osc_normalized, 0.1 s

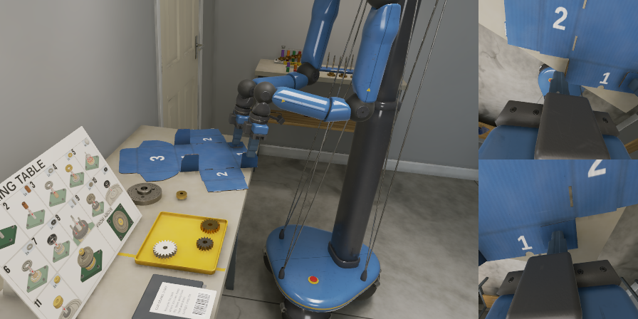R 441 -53 22, 14 1 -99, 8 -100 0, 0. L 423 159 71, 14 2 -99, 8 -100 -1, 0. Base. Camera 699 1350 666, -17 -87 -45, -98 16 6

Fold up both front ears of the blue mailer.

[0.000, 0.000, 0.000, 0.000, 0.000, 0.000, 0.98, 0.006, -0.079, -0.039, 0.000, 0.000, 0.000, 1.00, 0.000, 0.000, 0.000]
